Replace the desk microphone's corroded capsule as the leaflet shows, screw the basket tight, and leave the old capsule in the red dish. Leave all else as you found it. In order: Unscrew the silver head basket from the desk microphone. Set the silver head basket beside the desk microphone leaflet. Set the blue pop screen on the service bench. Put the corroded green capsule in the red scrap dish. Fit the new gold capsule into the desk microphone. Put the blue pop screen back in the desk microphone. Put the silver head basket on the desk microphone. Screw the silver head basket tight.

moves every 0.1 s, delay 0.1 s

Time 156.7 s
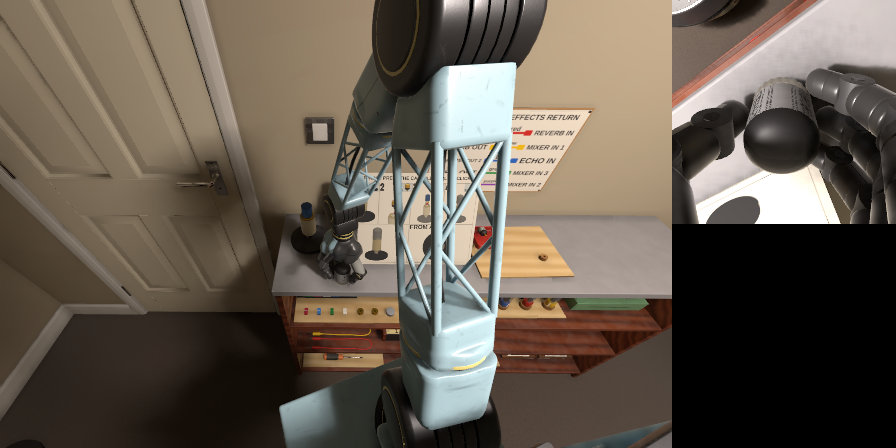C547 R502689376500600500421501561050t500461676i530522678m500534678r470522678e523517326

Ri500495500r500495500
Ri500495500r500495500
Ri500495500r500495500
Ri500495500r500495500
Ri500495500r500495500
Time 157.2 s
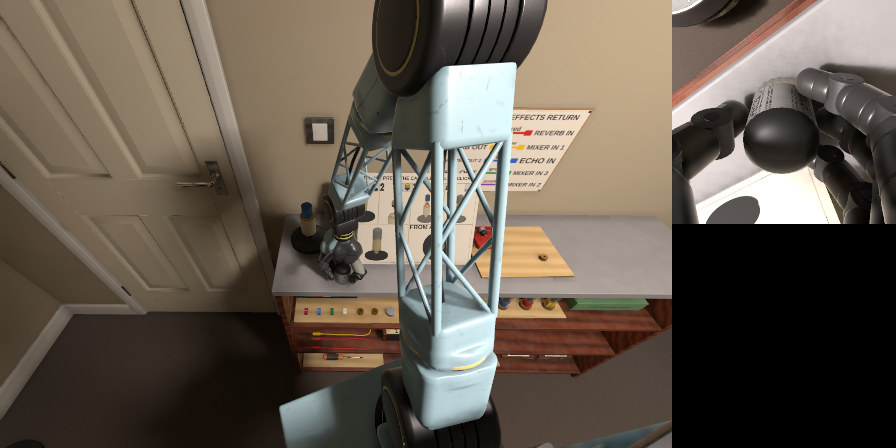C547 R502689376500600500421500561050t500461676i530516678m500534678r470516678e523517326

Ri500495500r500501500
Ri500495500r500501500
Rt500502499i500499499m500499500r500498499
Rt500506499i500498499m500497500r500495499
hold
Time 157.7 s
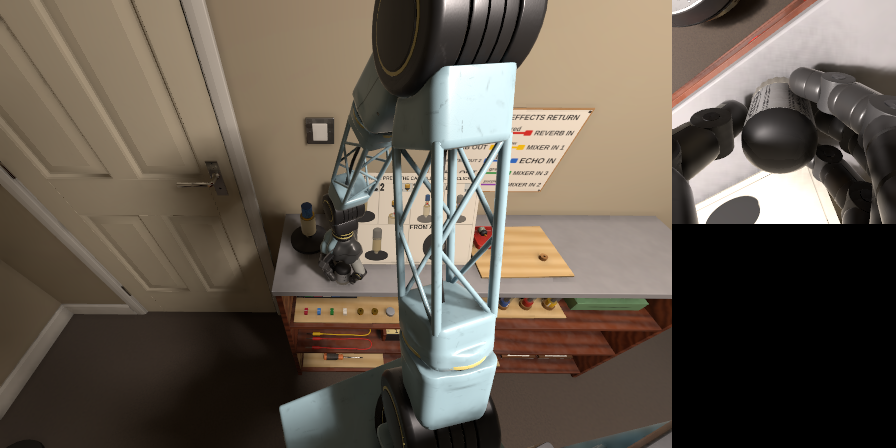C547 R502689376500600500421500561049t500461676i530513678m500533678r470515678e523517326

Rt500507499i500497499
R500498500t500508498i500496498m500497499r500495498
R500492500500497500500
R500484500500493500500t500508498i500495498m500496499r500494498
R499474501500484500500i500496499
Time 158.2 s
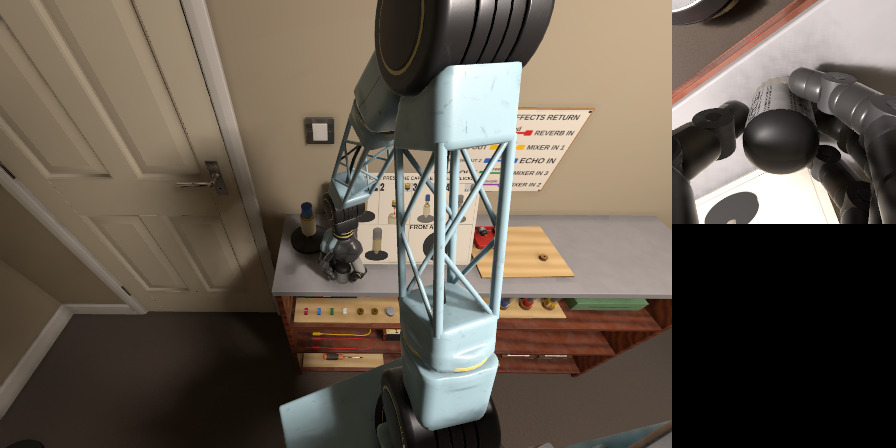C547 R502686376500600500418500557047t500462675i530512677m500532678r470515678e524516323

R498467503500474500500t500509498
R496463506500465500500t500510498i500495499m500496499r500493498
R494463508500460500500t500512498i500494498m500495499r500492498
R492465512499458500500
R490469515499458499500i500495498r500492497
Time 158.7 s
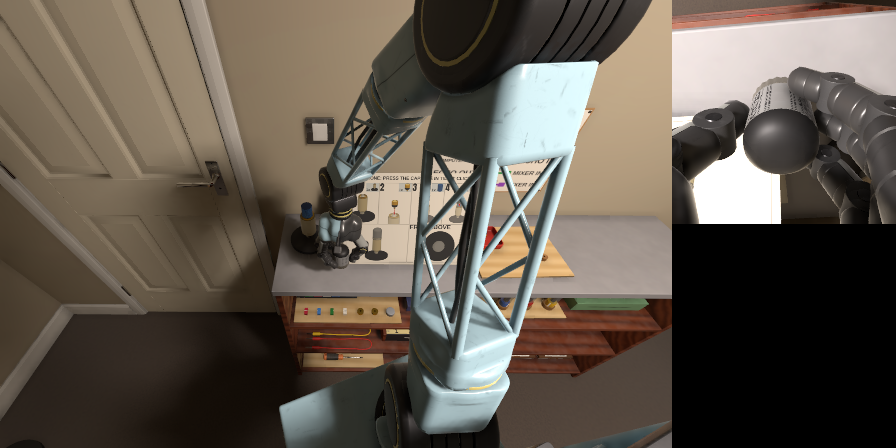C547 R499667380500600500400500498046t500463676i530511678m500532678r470514679e531510311

R488473518500457500500m500494499
R487475519500456500500
R486477521500455500500
R484480524500454499500
R482482525500454499500
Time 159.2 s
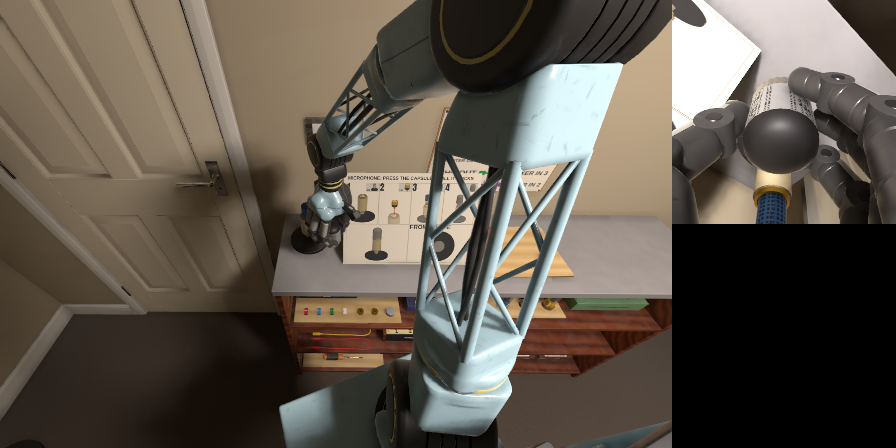C547 R492655390500600500433500426046t500463676i530511678m500532678r470514679e533511311

R481483526500453500500
R481483527500453500500
R480483530500452500500
R478482531500452500500
R478484532500456500500
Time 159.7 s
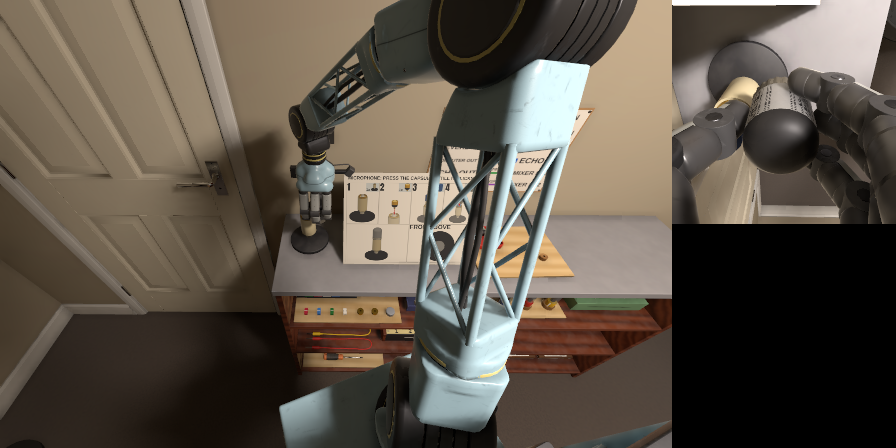C547 R482645405500600500514500401046t500463676i530511678m500532678r470514679e537515323

R479488530500462500500
R483496524500472500500e511516530
R488503517501481500500e514516527
R494504509501490501500e510510516
Re504503505
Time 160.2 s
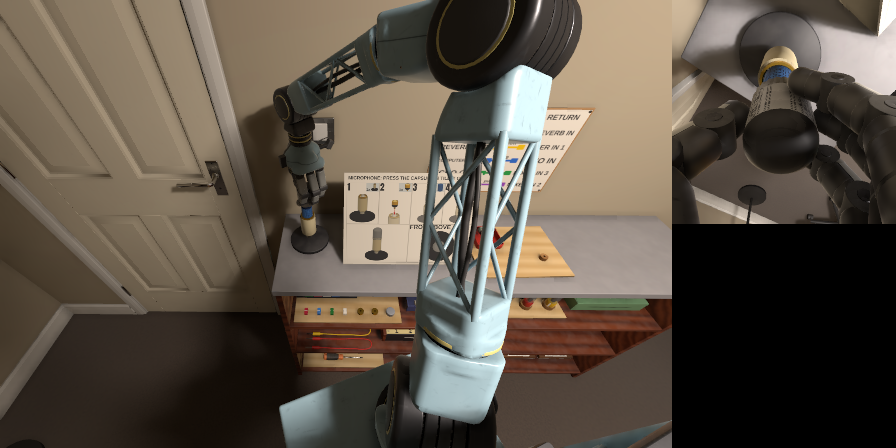C547 R474643416500600500557500418046t500463676i530511678m500532678r470514679e541523337

hold
hold
R501501500
R501502500e505503504
R501505500e508505508
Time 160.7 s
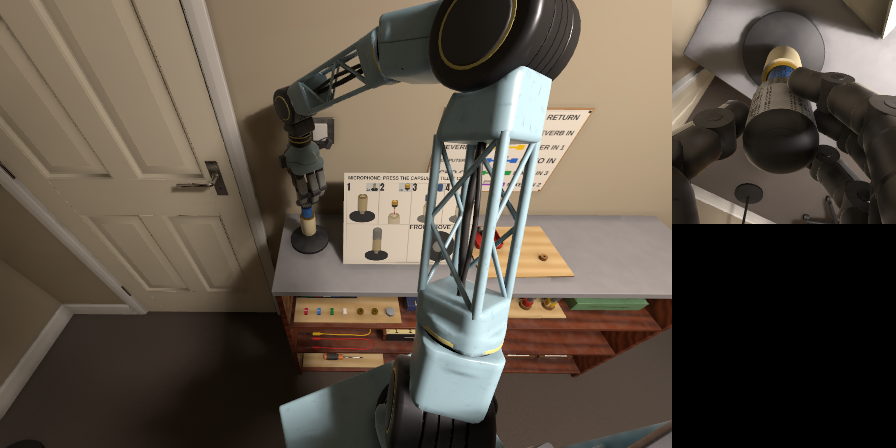C547 R474644416500600500557500418046t500463676i530511678m500532678r470514679e543523338

R502507500e508506509
R500508499e507506508
R500509500e507507509
R500512500e508509512
R500514500e506509511
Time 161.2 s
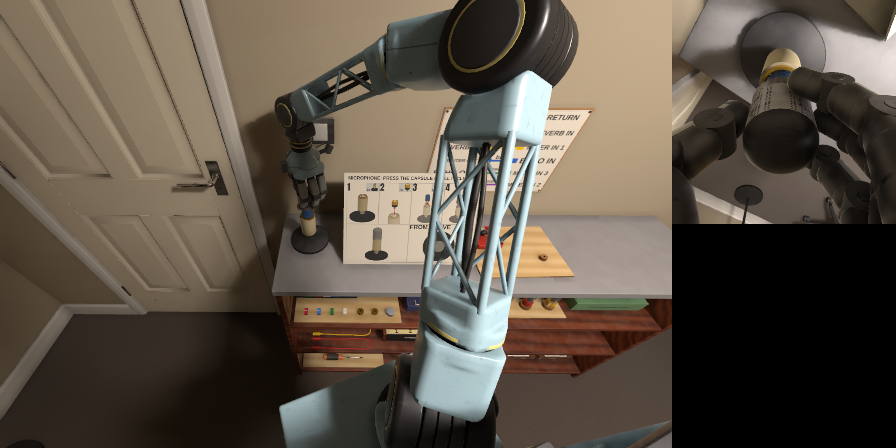C547 R474649416500600500557500418046t500463676i530511678m500532678r470514679e547527342

R500515500500500500500
R500515500
R500513500
R500511500
R500508500
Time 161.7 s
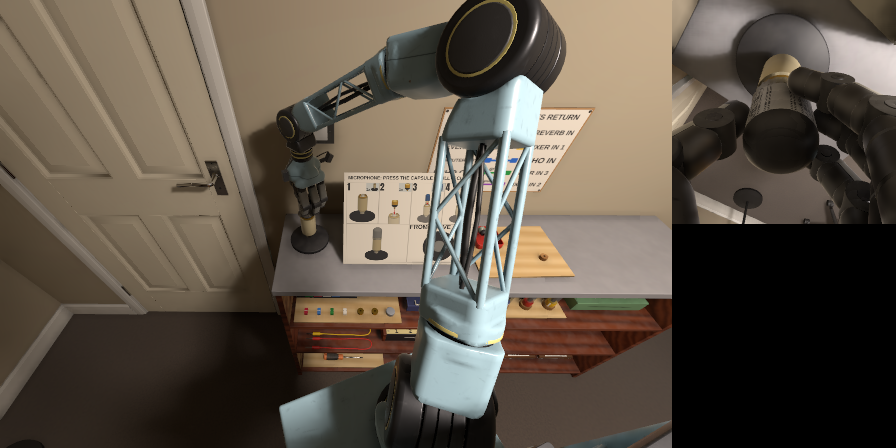C547 R474656416500600500557500418046t500463676i530511678m500532678r470514679e547530346

R500507500
R501506500
R500505500
R500505499
hold
Ri500497499
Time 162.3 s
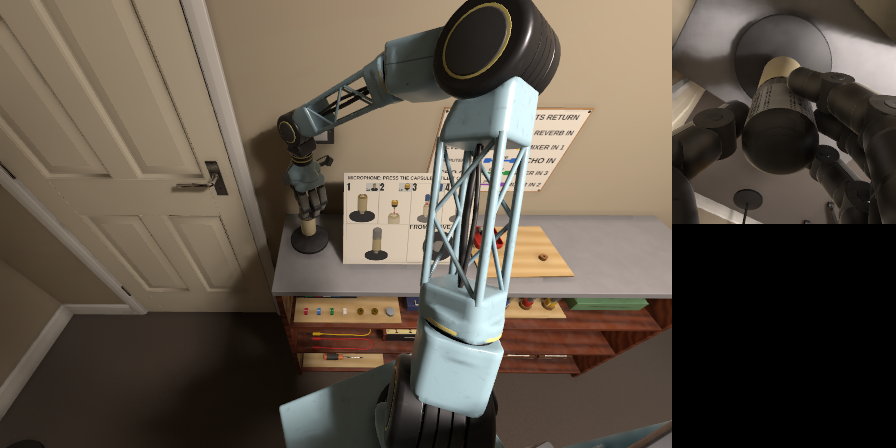C547 R474658416500600501557501418046t500463676i530511678m500532678r470513678e547530348

hold
R500504500500501500500
R500503500500507500500
R500502499499514500500
R500502499499525500500
R500502499500534500500
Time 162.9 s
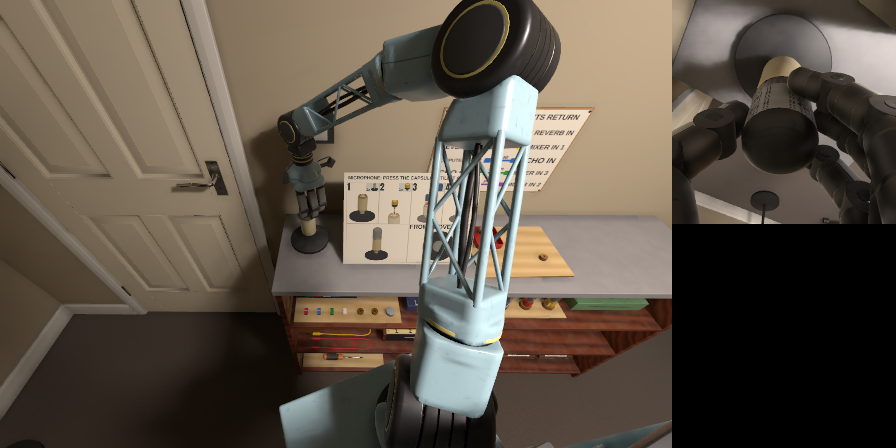C547 R474658416499600500539500408046t500463676i530511678m500532678r470513678e545529346

R499502499500542500500
R499502500500546500500
R499502500500548500500
R500501500500549500500
R500501501500549500500
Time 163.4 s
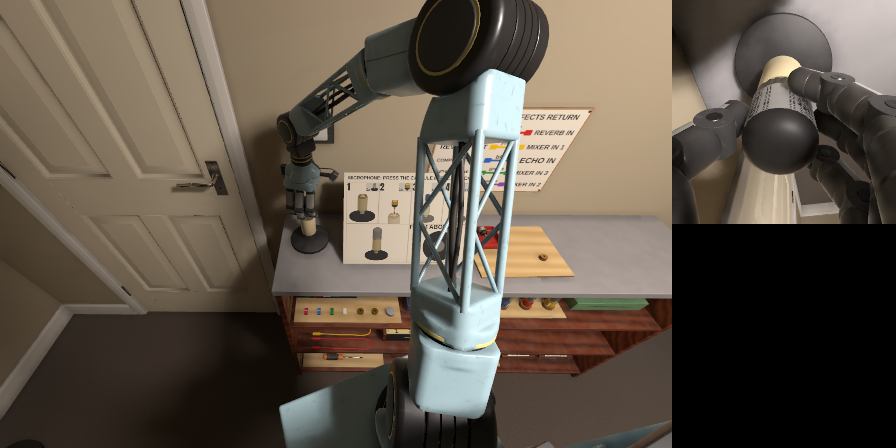C547 R474658416500600500460500408046t500463676i530511678m500532678r470514678e535525341

R500501501500549500500
R500501501500549500500
R500501501500549501500
R501501501500548501500
R501501502500548500500
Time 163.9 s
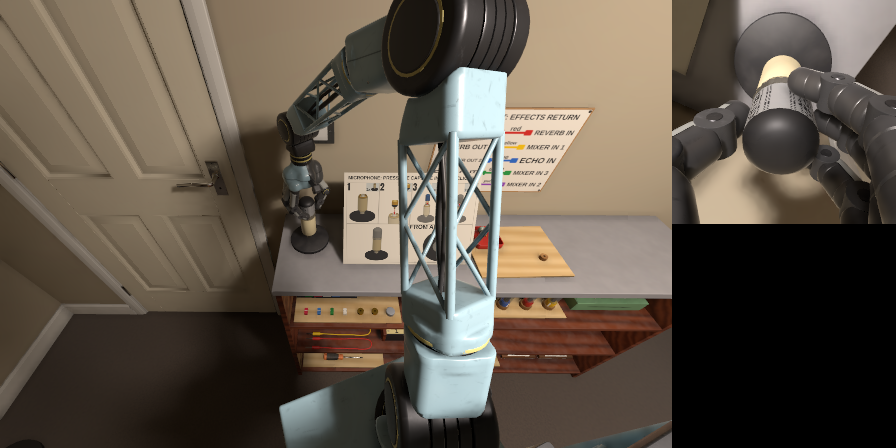C547 R473658417500600500404500473046t500463676i530511678m500532678r470514678e527523337

R501501502500549500500
R501501501500549500500
R502501501500549500500
R502501501500548500500
R502501501500548500500
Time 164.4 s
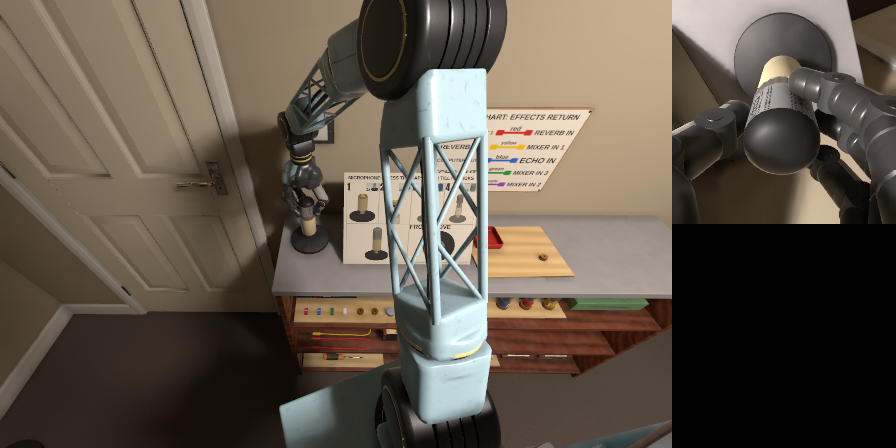C547 R474658417500600500418500557046t500463676i530512678m500532678r470514678e519522334

R502501501500548501500
R503501501500549501500
R503501501500549500500
R503501501500548500500
R503501500500548500500
